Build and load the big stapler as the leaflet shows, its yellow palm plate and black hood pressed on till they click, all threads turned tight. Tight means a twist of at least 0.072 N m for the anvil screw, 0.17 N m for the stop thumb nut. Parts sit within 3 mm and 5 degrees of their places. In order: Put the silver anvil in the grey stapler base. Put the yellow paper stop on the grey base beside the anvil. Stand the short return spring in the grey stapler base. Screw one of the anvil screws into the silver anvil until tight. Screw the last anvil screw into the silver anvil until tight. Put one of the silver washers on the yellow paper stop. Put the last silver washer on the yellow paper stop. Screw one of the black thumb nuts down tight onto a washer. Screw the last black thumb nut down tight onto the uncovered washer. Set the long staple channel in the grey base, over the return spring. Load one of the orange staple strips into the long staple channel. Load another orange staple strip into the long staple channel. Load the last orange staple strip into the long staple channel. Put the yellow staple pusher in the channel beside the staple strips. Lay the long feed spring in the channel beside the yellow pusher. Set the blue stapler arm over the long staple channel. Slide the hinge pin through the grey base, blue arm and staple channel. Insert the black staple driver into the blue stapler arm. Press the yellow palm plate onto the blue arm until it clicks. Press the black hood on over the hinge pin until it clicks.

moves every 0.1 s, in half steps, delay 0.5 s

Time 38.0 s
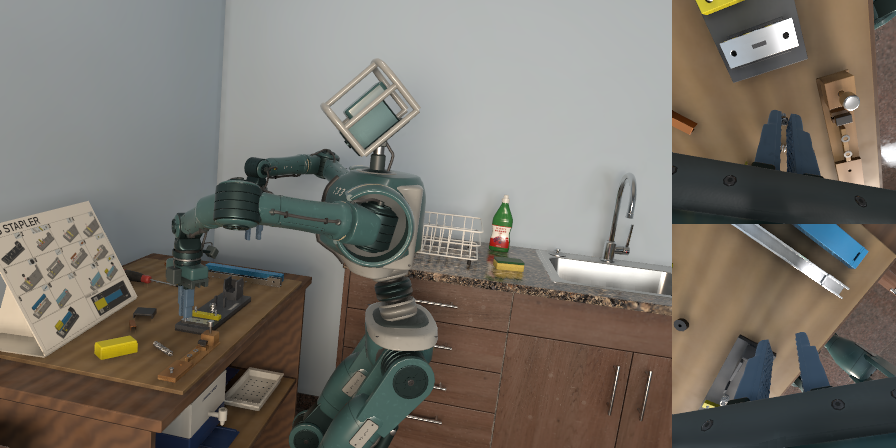C511 R445603685500600500585500553025e495545741 L420628581500600500579500438008e459548518

L499504502500498500500
hold
hold
L501504498
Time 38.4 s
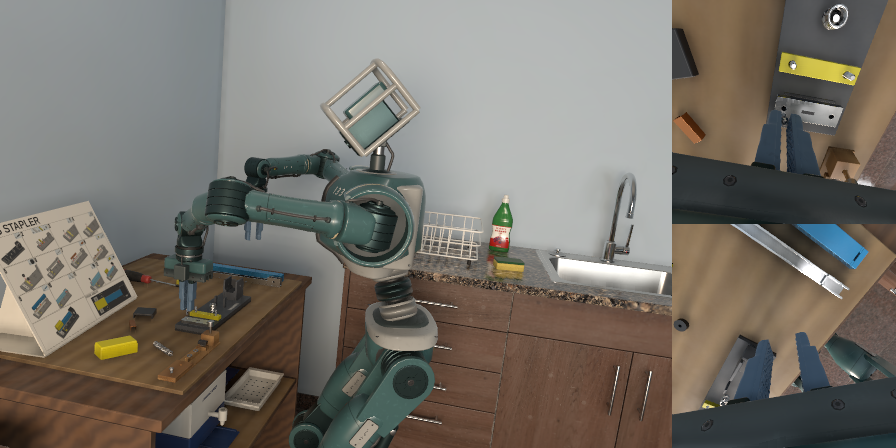C511 R445603685500600500585500553025e495545741 L417632597500600500597500476008e451550535

L501508496
L501512496
L501514498
L500512500
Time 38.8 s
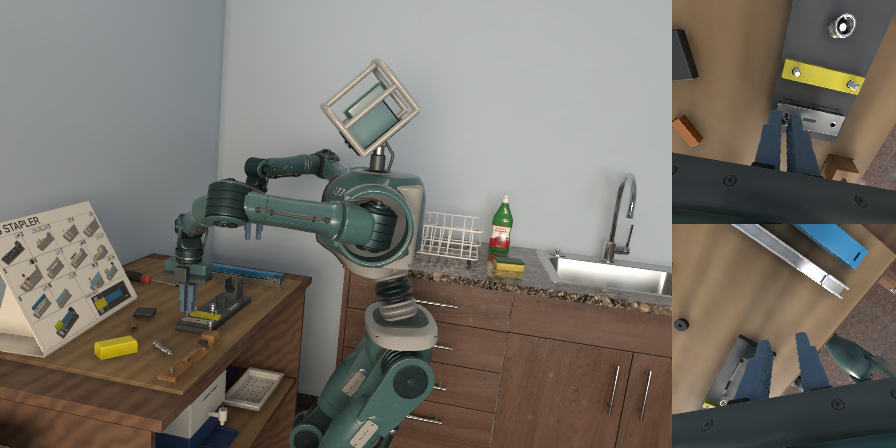C511 R445603685500600500585500553025e495546741 L417633597500600500597501478008e451551536

L500510500
hold
hold
L500502500499546502500
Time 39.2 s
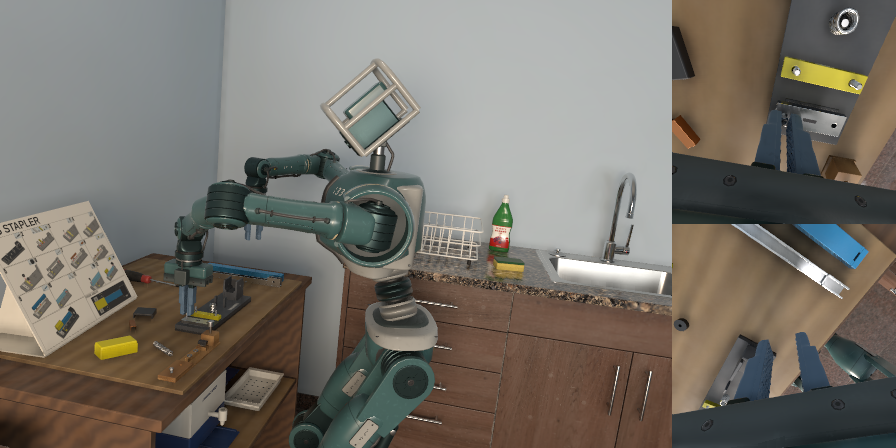C511 R445603685500600500585500553025e495546741 L417634597500600500597501478008e451552536

L500502500499592502500
L500502500499608502500
L500502500500610500500
L500500500500612500500e500500500
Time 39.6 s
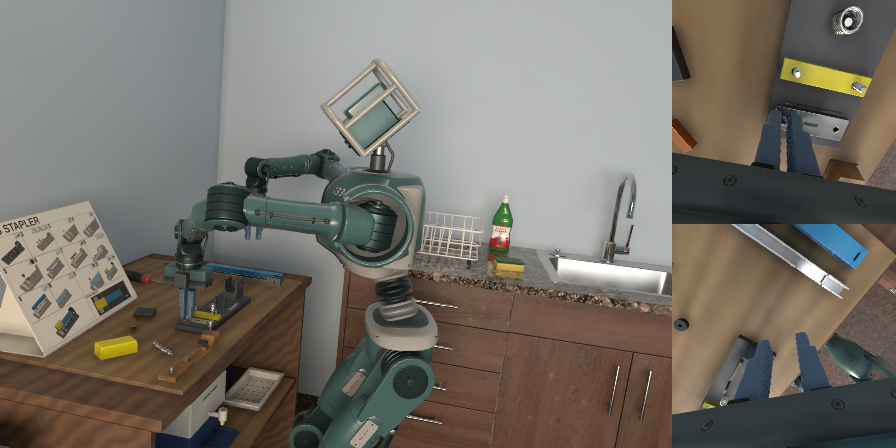C511 R445603685500600500585500553025e495546741 L417636597500600500597500478008e451553536

L500500500500610500500
L500500500500608500500
L500500500502608501500
L500500500502610501500
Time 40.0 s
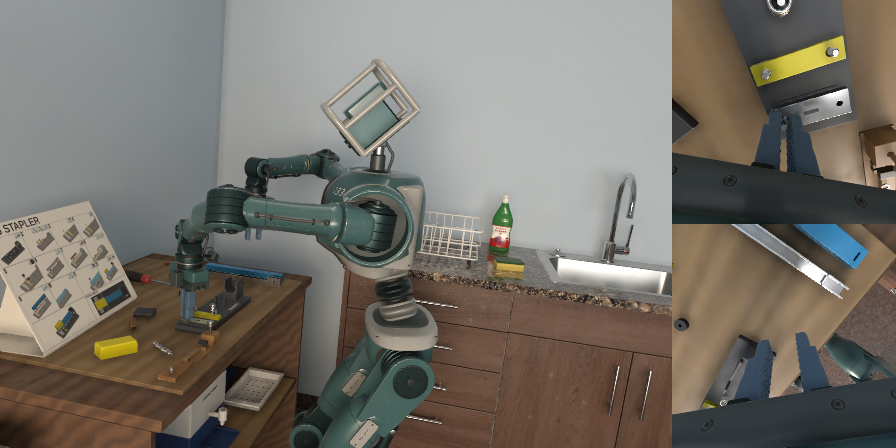C511 R445603685500600500585500553025e495546741 L417636597499600500564500424008e451554536

L500500500500610500500
L500500500500610500500
L500500500499610502500e500502500
L500500500500610503500
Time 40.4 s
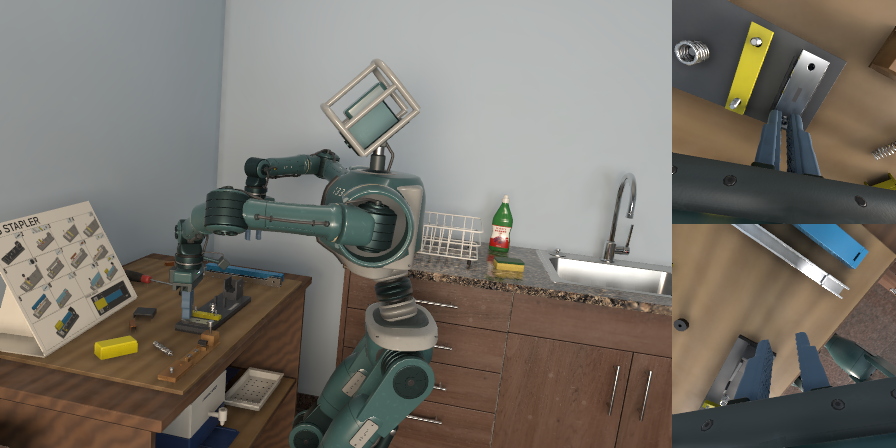C511 R445603685500600500585500553025e495546741 L417636597499600500487500401008e451555535

L498500499500610500500
L498500499500610500500
L498500499500610500500e501496498
L498500499499610502500
